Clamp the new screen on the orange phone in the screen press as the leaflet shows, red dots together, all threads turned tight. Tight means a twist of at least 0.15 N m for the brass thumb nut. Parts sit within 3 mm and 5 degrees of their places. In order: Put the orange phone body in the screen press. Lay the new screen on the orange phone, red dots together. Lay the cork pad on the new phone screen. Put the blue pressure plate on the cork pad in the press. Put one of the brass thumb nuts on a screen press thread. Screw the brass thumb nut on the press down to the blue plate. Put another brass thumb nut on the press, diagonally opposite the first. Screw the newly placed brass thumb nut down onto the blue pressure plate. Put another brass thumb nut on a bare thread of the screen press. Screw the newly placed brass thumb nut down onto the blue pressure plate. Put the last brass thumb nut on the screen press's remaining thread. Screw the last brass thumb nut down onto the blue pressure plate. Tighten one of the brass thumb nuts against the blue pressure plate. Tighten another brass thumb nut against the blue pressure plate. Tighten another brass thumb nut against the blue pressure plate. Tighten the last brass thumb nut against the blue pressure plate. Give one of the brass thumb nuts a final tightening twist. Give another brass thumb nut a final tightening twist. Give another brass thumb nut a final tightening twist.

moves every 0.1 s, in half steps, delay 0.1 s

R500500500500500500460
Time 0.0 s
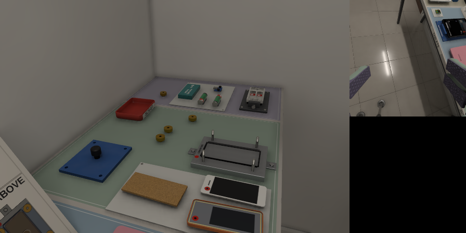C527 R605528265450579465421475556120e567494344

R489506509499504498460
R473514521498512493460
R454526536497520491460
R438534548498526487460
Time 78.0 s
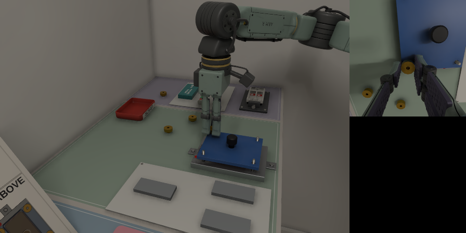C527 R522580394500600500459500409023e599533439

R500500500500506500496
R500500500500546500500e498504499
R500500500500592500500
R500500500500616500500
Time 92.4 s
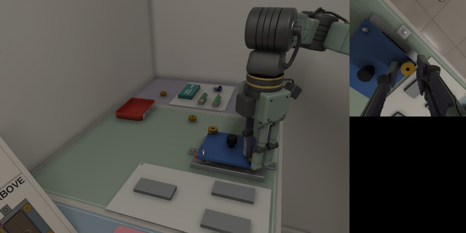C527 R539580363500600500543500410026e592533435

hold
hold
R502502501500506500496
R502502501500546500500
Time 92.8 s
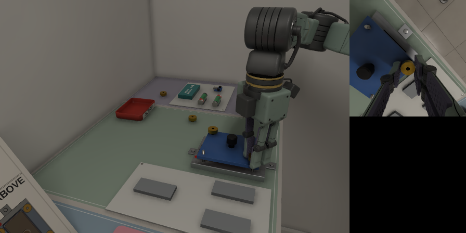C527 R539580363500600500543500410023e592533435

R502502501500592500500
R500502500500616500500
R500502500500624500500
R500500500500622500500
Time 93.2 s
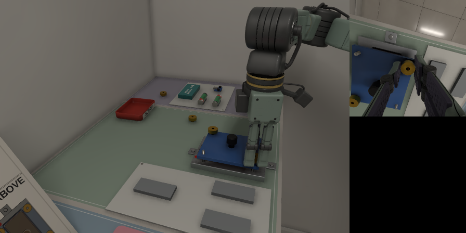C527 R539580363500600500467500405023e594529435

R500500500500622500500
R500500500500624500500
R500500500500624500500
R500500500500622500500
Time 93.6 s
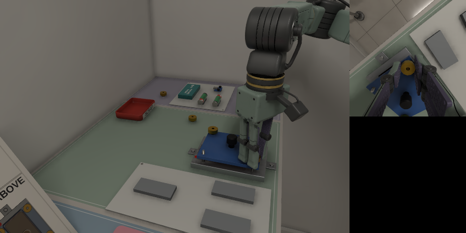C527 R539580363500600500406500466023e595523434

R500500500500624500500
R500500500500624500500
R500500500500622500500
R500500500500624500500
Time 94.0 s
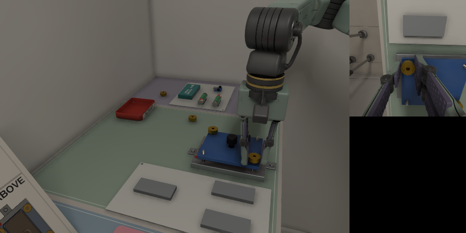C527 R539580363500600500410500543023e596518434

R500500500500624500500
R500500500500622500500e501490496
R500500500501622498500e498498499
R500500500501620498500e499494498
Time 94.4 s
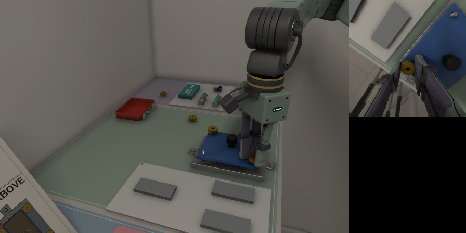C527 R539580363500600500488500599023e597512432

R500500500500624500500e500502500
R500500500500622500500e502498501
R502500501500622500500e499506502
R502500501500624500500e500500500
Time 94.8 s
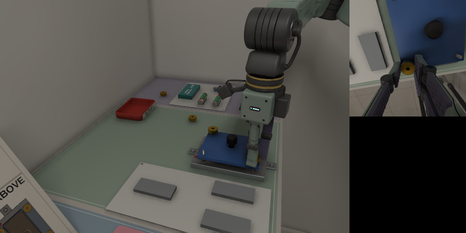C527 R539580363500600500563500578023e597512432

R502500501500622500500e500500500
R502500501501622498500e498502499
R502500501501616498500
R502500501500580500500
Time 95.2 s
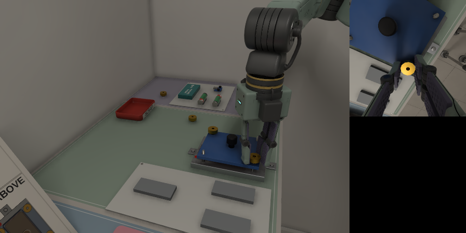C527 R539580363500600500600500500023e597512432

hold
hold
R502498501501500498500
hold
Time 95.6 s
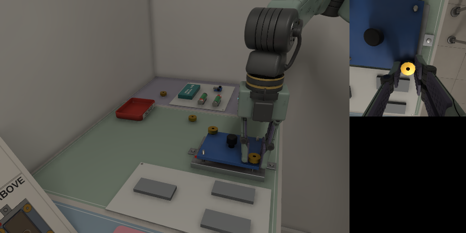C527 R539580363500600500597500476023e597510432

hold
R502498501500498500510
hold
hold
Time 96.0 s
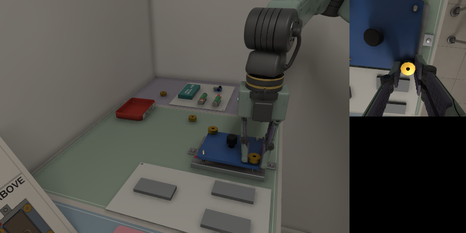C527 R539580363500600500597500476025e597510432

hold
R500500500500494500500
R500500500500456500500
R500500500500410500500e491536508
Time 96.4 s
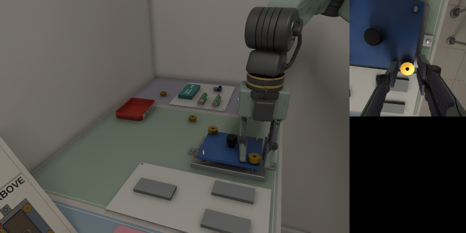C527 R540580363500600500599500489033e597511432

R498502499500384500500
R498502499500380500500
R500500500500378500500
R500500500500378500500
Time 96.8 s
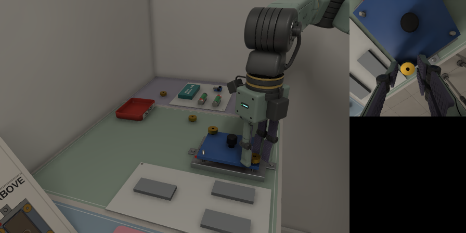C527 R539580363500600500572500569033e596519434

R500500500500380500500
R500500500500378500500
R500500500500378500500e493536504
R500500500500378500500
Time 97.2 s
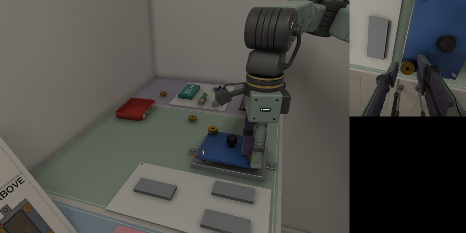C527 R539580363500600500503500600033e595523434

R501502498500378500500
R501500498500378500500
R500500500500376500500
R500500500500378500500
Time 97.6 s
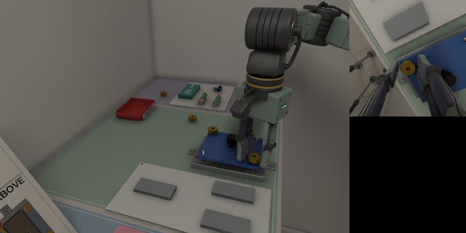C527 R539580363500600500424500565033e593530435

R500500500500376500500
R500500500500376500500e502492501
R500500500500380500500
R500500500500378500500
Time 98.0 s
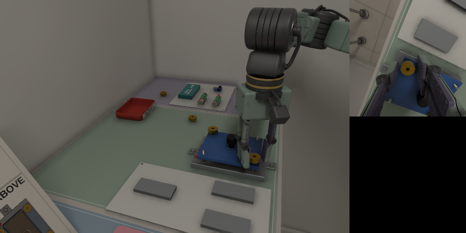C527 R539580363500600500402500480033e593532435

R500500500500380500500
R500500500500378500500e505490504
R502500501500380500500e506480502
R500500500500378500500
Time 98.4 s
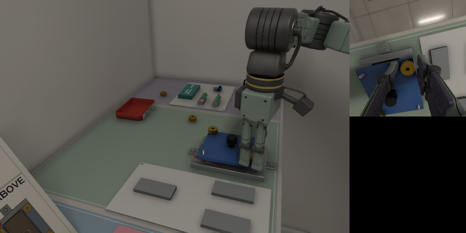C527 R539580363500600500453500412033e593532435

R500500500500376500500
R500500500500382500487
R500500500500422500500
R500500500500470500500
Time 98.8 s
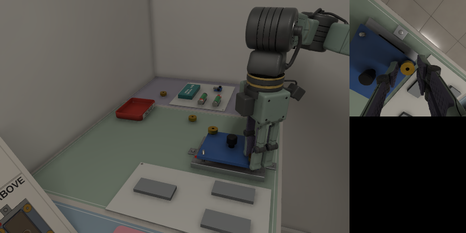C527 R540580363500600500539500408028e592534435

hold
R500500500500506500500
R500500500500546500500
R500500500500592500496
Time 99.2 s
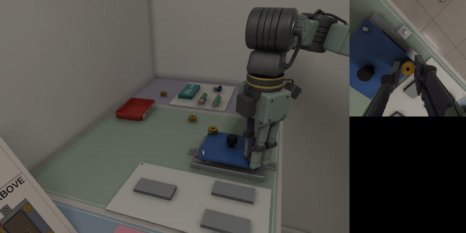C527 R539580363500600500529500404023e593534435

R500500500500616500500
R500500500500620500500
R500500500500624500500
R500500500500622500500
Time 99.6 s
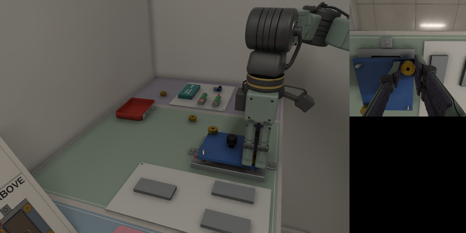C527 R539580363500600500446500416023e593529435

R500500500500622500500
R500500500500624500500
R500500500500622500500
R500500500500620500500
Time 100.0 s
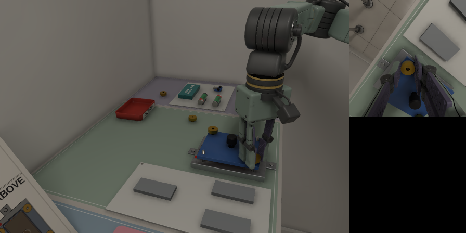C527 R539580363500600500400500491023e595523434

R500500500500620500500
R500500500500624500500
R500500500500624500500e504472493
R502500501502620501500
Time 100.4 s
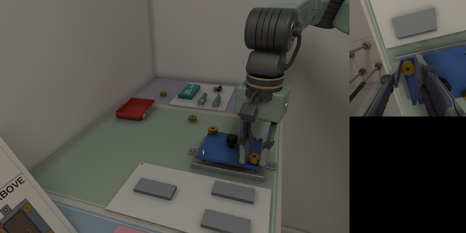C527 R539580363500600500423500564023e596518434

R502500501501622498500
R502498501501624498500e504480495
R502498501501620498500e500498500
R502498501500622500500
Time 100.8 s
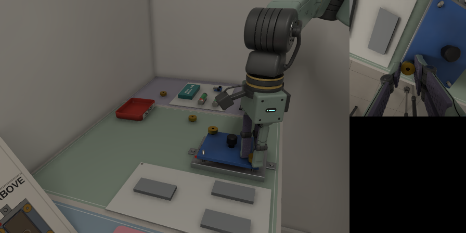C527 R539580363500600500512500599023e597512432

R502498501500624500500e500502500
R502498501501622498500e498504499
R502498501501624498500e498508501
R502498501500624500500e498502499
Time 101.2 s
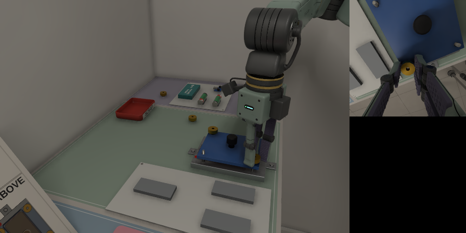C527 R539580363500600500579500561023e597512432

R502498499500624500500
R502498499500616500500
R502498499501576498500
R500498500501530498500
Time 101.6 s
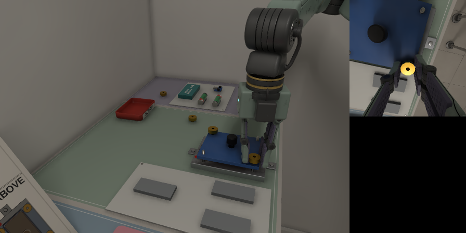C527 R539580363500600500598500480023e598509432

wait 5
R501496498
hold
hold
R500496500498500499510
hold
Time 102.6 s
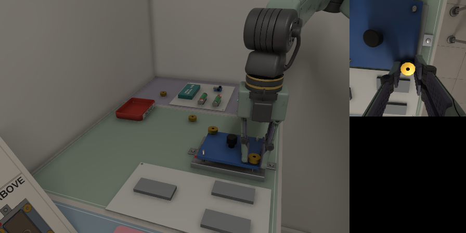C527 R539580363500600500597500474023e598507431

hold
R502496499500500500500
hold
hold
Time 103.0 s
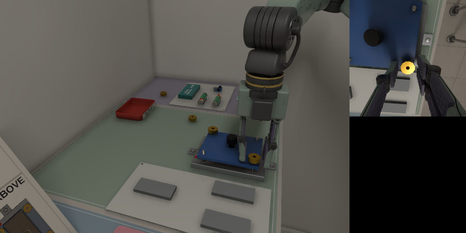C527 R539580363500600500597500474033e598507431

R500500500500478500500e498516506
R500500500500430500500
R500502500500394500500
R500500500500380500500
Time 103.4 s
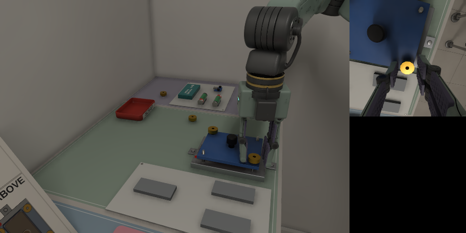C527 R539580363500600500600500496033e597510432

R500500500500380500500
R500500500500380500500
R500500500500378500500
R500500500500378500500e492538506
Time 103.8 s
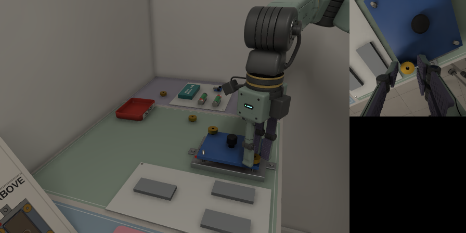C527 R539580363500600500557500582033e595519434

R500500500500378500500
R500502500500378500500
R500500500500376500500
R500500500500378500500
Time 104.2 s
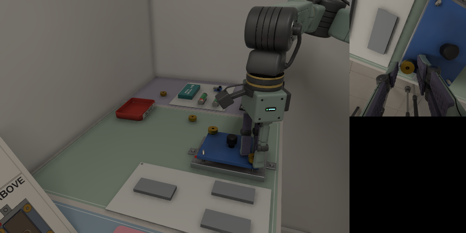C527 R539580363500600500482500598033e594524434

R500500500500378500500
R500500500500378500500
R500500500500376500500
R500500500500378500500
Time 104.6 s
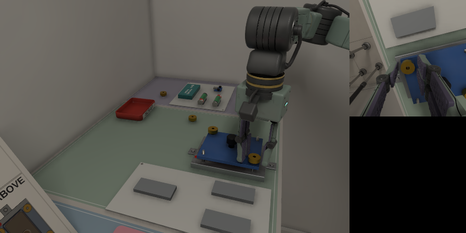C527 R539580363500600500407500537033e593531435

R500500500500378500500e500500500
R500500500500378500500e502492501
R500500500500378500500
R500500500500376500500
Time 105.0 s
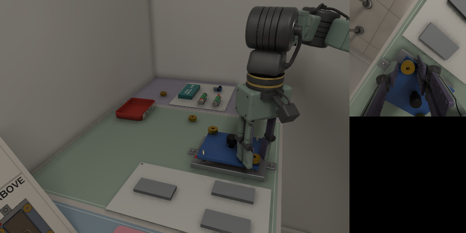C527 R539580363500600500408500461033e593531435

R500500500500380500500e502496501
R500500500500380500500e502484499
R500500500500378500500
R500500500500376500500
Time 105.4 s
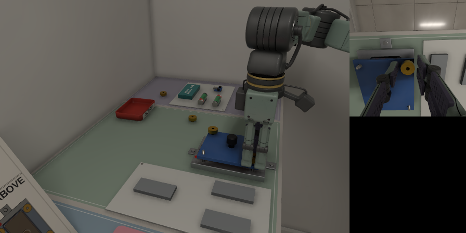C527 R539580363500600500473500404033e593531435

R500500500500400500487
R500500500500446500500
hold
hold
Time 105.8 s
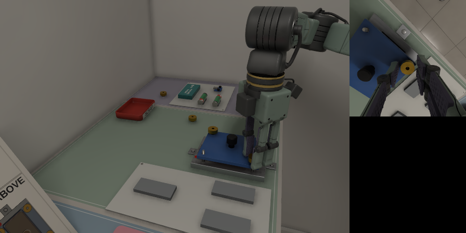C527 R539580363500600500541500409025e593534435

hold
hold
R500500500500524500495
R500500500500570500500
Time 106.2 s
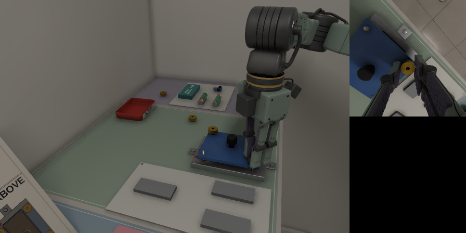C527 R539580363500600500535500406023e593533435

R500500500500608500500
R500500500500620500500
R500500500500622500500
R500500500500620500500
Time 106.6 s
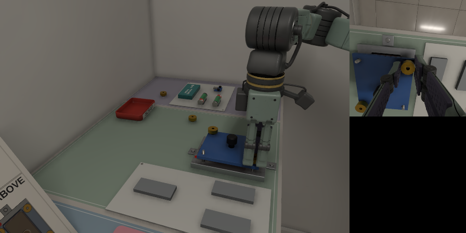C527 R539580363500600500454500411023e594529435

R500500500500622500500
R500500500500624500500
R500500500500622500500
R500500500500622500500
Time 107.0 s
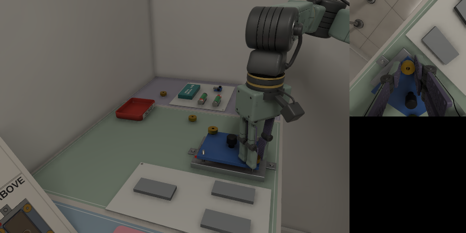C527 R539580363500600500402500481023e595522434

R500500500500620500500
R500500500500624500500
R500500500500622500500
R499500502501624498500
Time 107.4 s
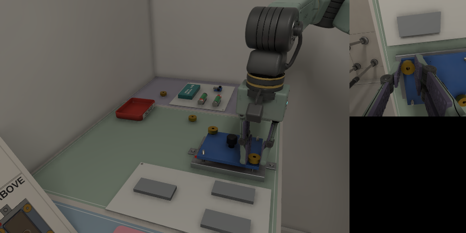C527 R539580363499600500424500565023e596515433

R500500500501622498500
R502500501500622500500e502496501
R502500501500624500500e499504502
R502500501500624500500e498508501
